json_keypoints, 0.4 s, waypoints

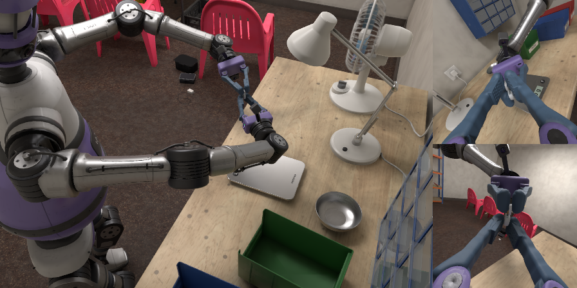R 645 -47 1085, 0 99 12, 100 0 1, 5. L 644 -40 1124, -2 -99 -15, -98 5 -20, 2. Camera 241 -880 1823, 24 66 -71, 94 -35 -1
{"right": {"points": [645.1, -166.2, 1070.5, 632.7, -47.0, 1085.1, 658.1, -47.1, 1085.2]}, "left": {"points": [646.5, 78.4, 1141.0, 633.0, -39.7, 1121.3, 654.4, -40.9, 1125.7]}}

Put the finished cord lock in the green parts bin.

{"right": {"points": [645.1, -166.0, 1070.5, 635.4, -46.9, 1085.0, 655.4, -47.0, 1085.2]}, "left": {"points": [645.1, 79.5, 1135.9, 633.4, -38.7, 1115.8, 653.2, -39.6, 1120.0]}}
